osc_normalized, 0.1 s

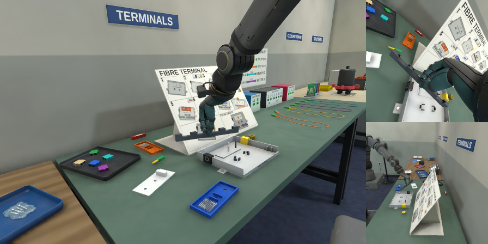R 486 -227 109, -1 1 -100, 87 -50 -1, 4, tips 13 31 105, 20 48 105, 5 47 106. Base. Camera 174 239 292, 63 -73 -27, -76 -65 -5

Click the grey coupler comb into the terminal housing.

[-0.102, -0.096, -0.040, -0.004, -0.004, 0.098, 1.00, 0.000, 0.000, 0.000, 0.000, 0.000, 0.000, 0.000, 0.000, 0.000, 0.000, 0.000, 0.000]
